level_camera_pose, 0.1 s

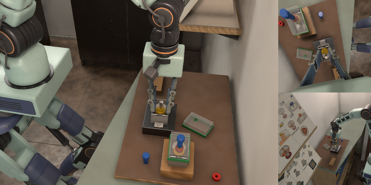R 60 576 597, 0 100 0, -99 0 16, 29. Camera 669, 0 66 75, 100 0 0
R515644399500600500401500516029

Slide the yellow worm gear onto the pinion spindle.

R515643399
